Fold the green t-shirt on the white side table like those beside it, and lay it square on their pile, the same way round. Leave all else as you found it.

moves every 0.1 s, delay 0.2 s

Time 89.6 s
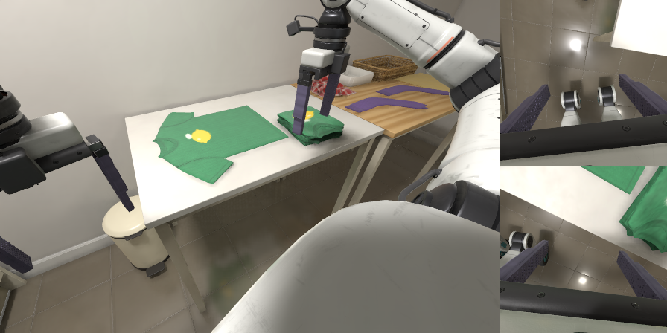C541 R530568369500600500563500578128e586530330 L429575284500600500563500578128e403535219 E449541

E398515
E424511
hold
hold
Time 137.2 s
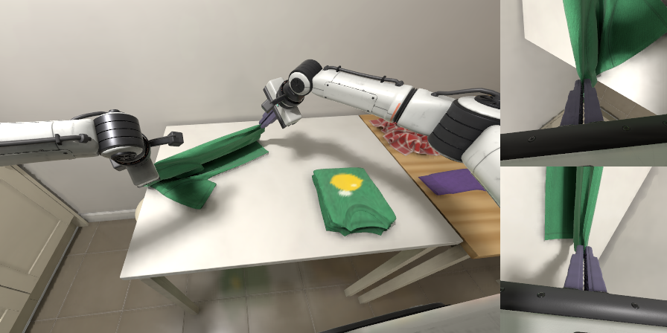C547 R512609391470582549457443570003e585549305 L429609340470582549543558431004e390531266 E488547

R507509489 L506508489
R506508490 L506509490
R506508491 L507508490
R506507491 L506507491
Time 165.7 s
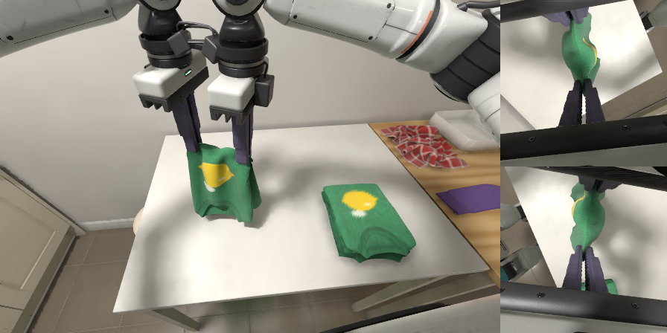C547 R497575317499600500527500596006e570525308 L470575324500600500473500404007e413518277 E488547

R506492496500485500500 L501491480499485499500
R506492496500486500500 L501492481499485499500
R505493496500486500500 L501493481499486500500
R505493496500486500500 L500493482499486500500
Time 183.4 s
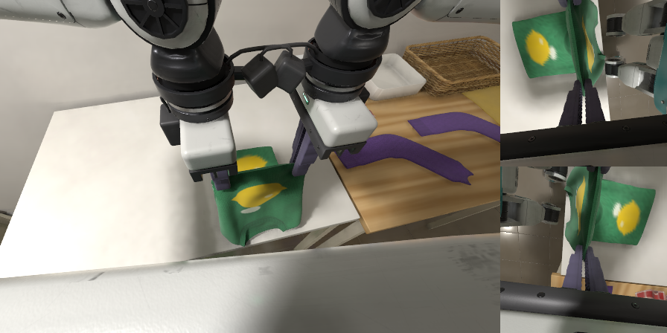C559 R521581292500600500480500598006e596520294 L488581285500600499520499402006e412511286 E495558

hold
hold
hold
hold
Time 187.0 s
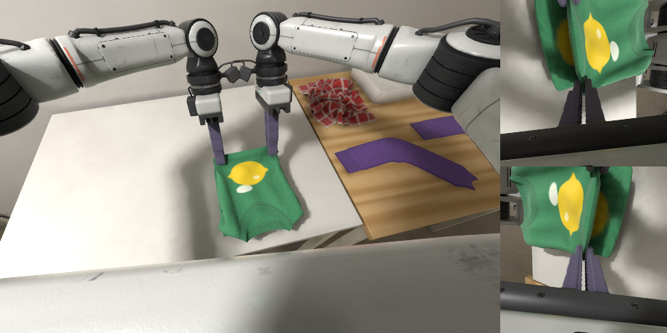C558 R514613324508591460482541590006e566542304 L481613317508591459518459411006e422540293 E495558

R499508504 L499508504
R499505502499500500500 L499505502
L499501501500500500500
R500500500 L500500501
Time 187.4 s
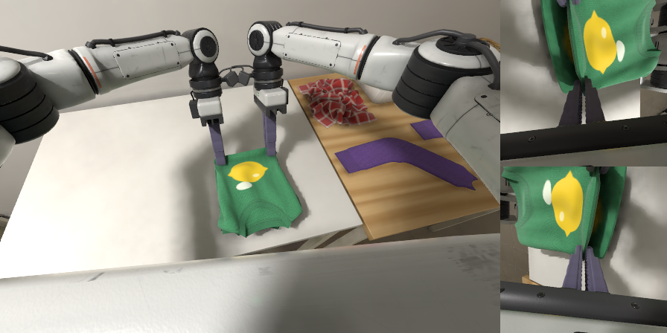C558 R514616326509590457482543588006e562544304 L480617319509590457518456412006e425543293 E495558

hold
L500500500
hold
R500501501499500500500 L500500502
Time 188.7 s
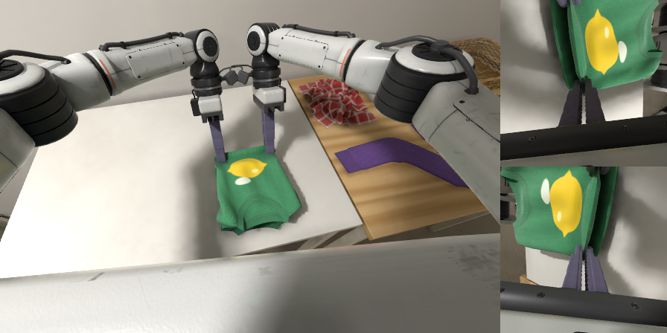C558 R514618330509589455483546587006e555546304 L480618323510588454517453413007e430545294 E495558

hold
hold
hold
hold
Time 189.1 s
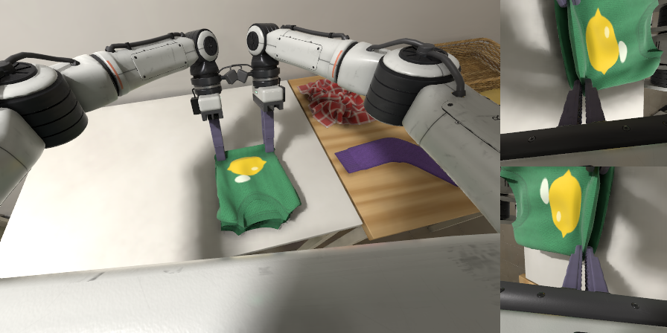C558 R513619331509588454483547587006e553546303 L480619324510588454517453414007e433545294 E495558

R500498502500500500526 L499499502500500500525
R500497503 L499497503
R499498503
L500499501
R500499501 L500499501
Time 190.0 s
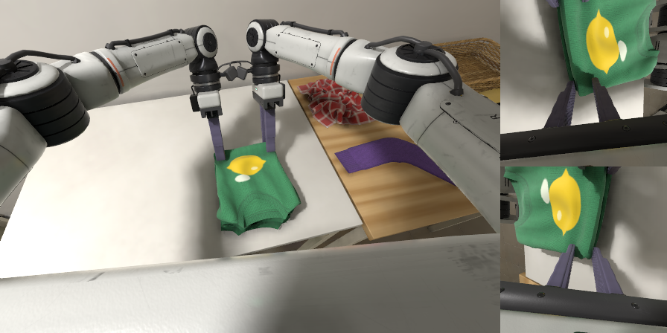C558 R513617332509589455483546587032e551545303 L479617326509589455517454413032e433545294 E495558

R498495508503500501503 L498495507503500501503e499491500
R498495508503500501500 L499495508504500500500
R498495507503500501504 L498495508504500500504
R499495507504500501500 L498495508503500501500
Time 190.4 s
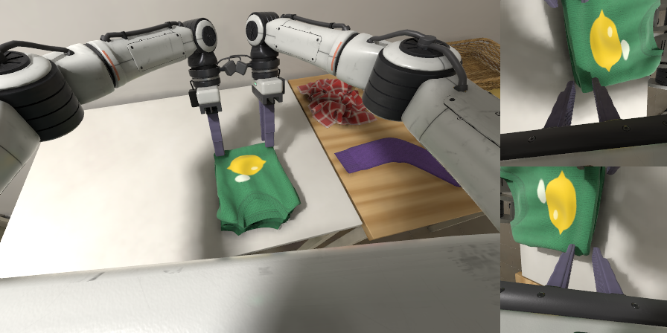C558 R512615336508591459482542589035e551543303 L479615329508591459518458411032e433542294 E495558

R499494507504500500500 L498494507503500501505
R501492504504500500500 L498492503504500501500
R503490500505500501505 L497490499506500501503
R505487498507500502500e531486502 L496487496507500501500
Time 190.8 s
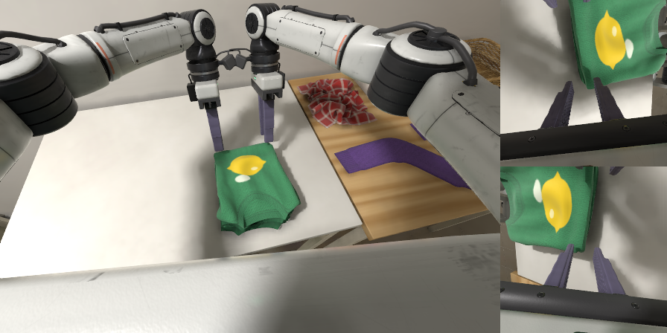C558 R512612338507593464482536591036e554541304 L478613331507593464518463409038e431539294 E495558

R506484497508500502503 L496484495508500502504
R507483497509500502500 L495483495509499502500
R507482497509500502504 L495482494509499501503
R506482497508500502500 L495482494508500501500
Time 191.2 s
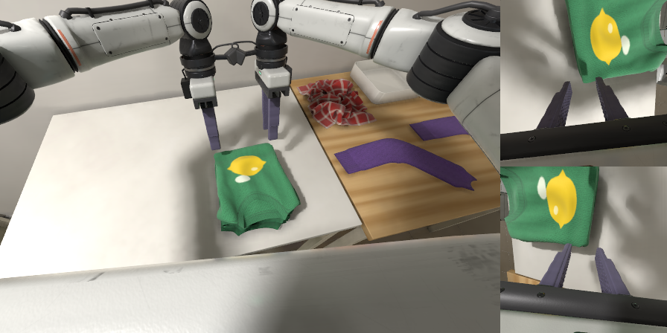C558 R515607337505597477481524595044e568536304 L476607330505597476519476405045e420533292 E495558

R505484497508500502500 L496483495508501502500
R505486497507500502500 L497486496507500502500
R505488498505500501500 L497489497505500501500
R503493499 L498494498
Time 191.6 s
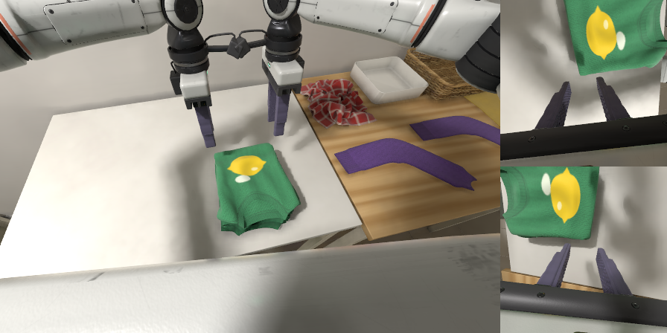C558 R517599336502599489481511598048e578531302 L474599327503599489520489403048e413527290 E495558

R500498500500500500505 L499498500501500500505
L500500500
hold
hold
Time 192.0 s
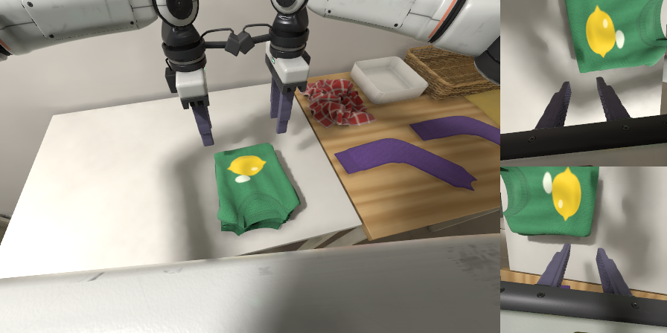C558 R518597336502600491481509598049e580530302 L474598327503600492520491402048e411526289 E495558

R500500499500500500497
L500500500499500500497
hold
hold
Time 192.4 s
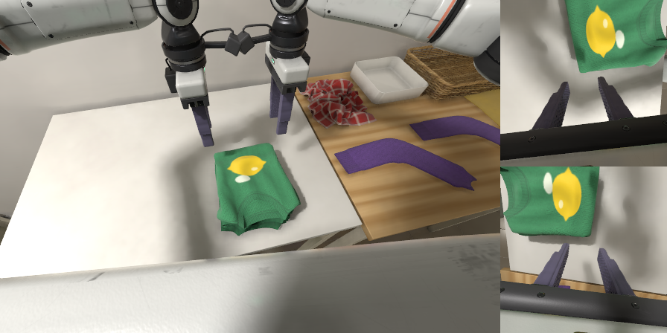C558 R518597336502600491481509598053e580530302 L474598327502600491520491402053e411526289 E495558

hold
R505497497501500500506 L495497496501501500507
R509493493501501500516 L490493492501501501516
R512489490 L487489490501501501500e486490492
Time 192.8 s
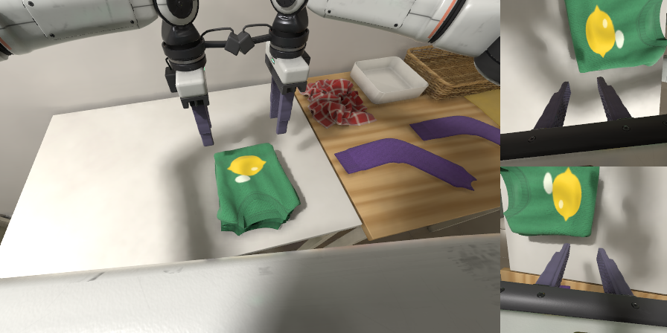C558 R518597335502600492481508598050e581530301 L473597326502600491519491402050e410526288 E495558

R514488489501501500512e518491493 L485488488501501500527
R516487488502502501500 L483487486501501500500
R517486487501502501512 L482485485501501500522
R518485486501501500500 L481485485502502500500
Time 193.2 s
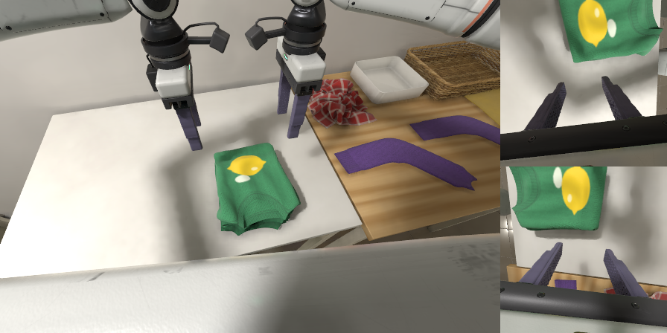C558 R524592331501600494483506598077e590527298 L466592321502600493518493402077e403522284 E495558

R518484485501502500512 L479485484502502501512
R518484485501502500500 L479484483501502501500
R519484486501502500511 L480484483501502500511
R518485486501502500500 L480485484501502500500
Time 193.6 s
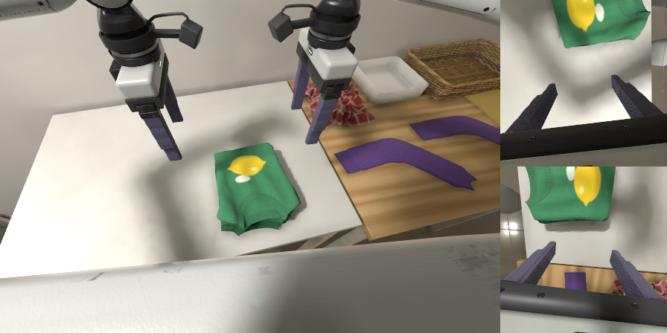C558 R532585324500600497485503599101e599524293 L458585314501600497515497401101e393519277 E495558

R517485486501501500510 L481486485501502501510
R516487487501501500500 L483486486
R515488489501501500506 L484487487500501501506
R512489490500501500500 L486490489500501500500e490494486
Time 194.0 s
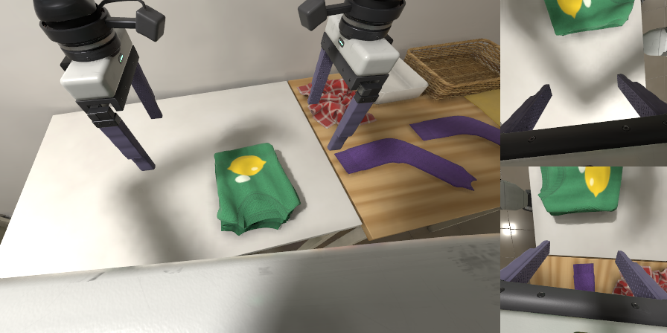C558 R540579318500600499488501599122e607522287 L449579308501600499512499401122e385518270 E495558

R510491492500501500500 L489492491501501500500e491495487
R506495496 L494495495
R502499498
hold
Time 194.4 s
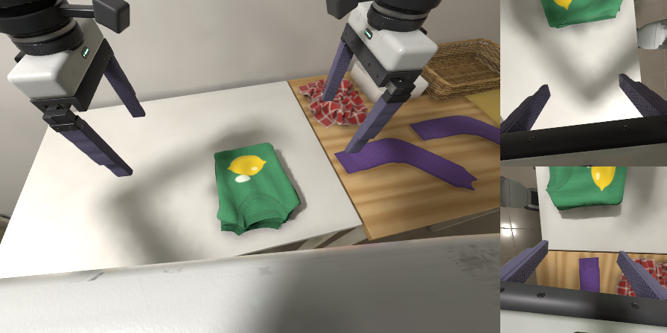C558 R544575315499600500489500599128e611521283 L445575304501600501511500401128e381516264 E495558

hold
hold
hold
hold
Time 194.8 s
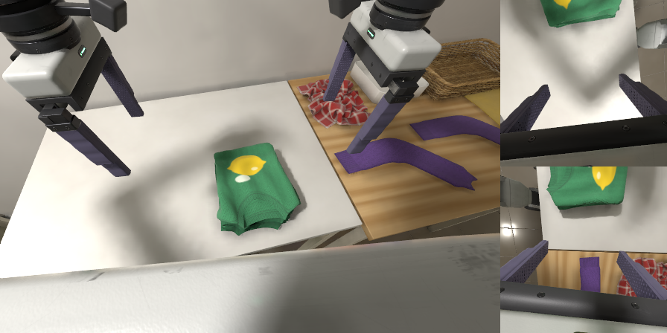C558 R544575315499600500489500599128e611521283 L445575304501600500511500401128e381516264 E495558

hold
hold
hold
hold
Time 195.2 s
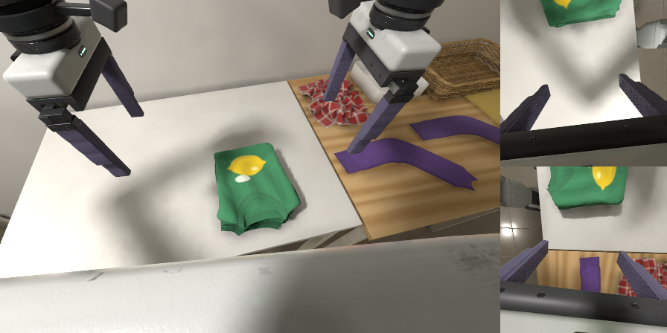C558 R544575315499600500489500599128e611521283 L445575304501600500511500401128e381516264 E495558

hold
hold
hold
hold
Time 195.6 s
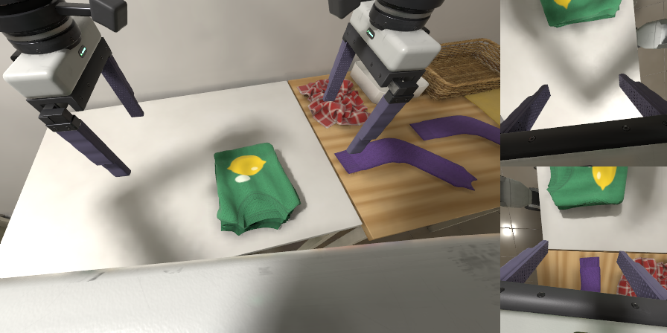C558 R544575315499600500489500599128e611521283 L445575304501600500511500401128e381516264 E495558

done
